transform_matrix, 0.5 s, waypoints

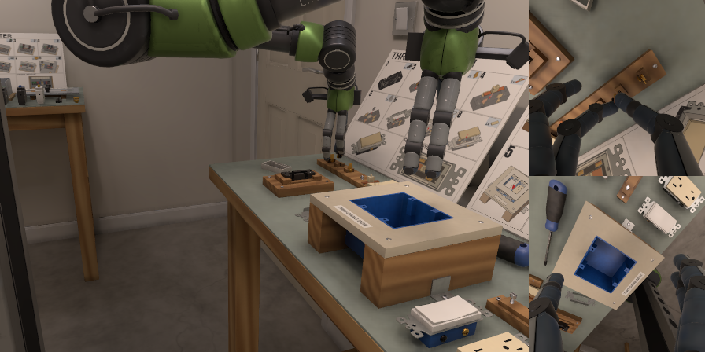R 461 -359 177, -1 0 -100, -77 -64 1, 126, tips 0 -75 146, 12 74 147, -12 74 147. L 591 70 57, 1 1 -100, 68 73 1, 15, tips 0 6 144, 12 -49 147, -12 -4 144. Base. Camera 80 -762 310, 35 88 -32, 93 -37 2
right matrix: 0.643 -0.766 -0.010 0.461 -0.766 -0.643 0.002 -0.359 -0.008 0.007 -1.000 0.177; gripper: 0.126; thumb: 0.000 -0.075 0.146; index: 0.012 0.074 0.147; middle: -0.012 0.074 0.147
left matrix: -0.730 0.683 0.008 0.591 0.683 0.730 0.006 0.070 -0.002 0.010 -1.000 0.057; gripper: 0.015; thumb: 0.000 0.006 0.144; index: 0.012 -0.049 0.147; middle: -0.012 -0.004 0.144
base: 0.000 0.000 0.000

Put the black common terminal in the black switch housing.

right matrix: 0.643 -0.766 -0.009 0.461 -0.766 -0.643 0.002 -0.359 -0.007 0.006 -1.000 0.178
left matrix: -0.713 0.700 0.026 0.481 0.701 0.713 0.018 0.018 -0.006 0.031 -1.000 0.079; gripper: 0.012; thumb: 0.000 0.004 0.143; index: 0.012 -0.050 0.147; middle: -0.012 -0.002 0.143
